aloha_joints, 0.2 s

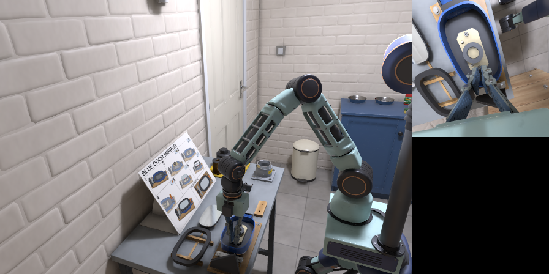R joints 4 29 46 113 154 -49 149, 391 241 870, -1 0 -100, -100 4 1, 8. Torso joints 277. Base. Camera 107 967 1601, 42 -82 -40, -90 -43 -6
[0.069, 0.501, 0.803, 1.979, 2.680, -0.862, 2.598, 0.05, 0.277, 0.000, 0.000, 0.000]

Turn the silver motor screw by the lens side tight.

[0.009, 0.474, 0.719, 1.977, 2.729, -0.838, 2.869, 0.05, 0.277, 0.000, 0.000, 0.000]
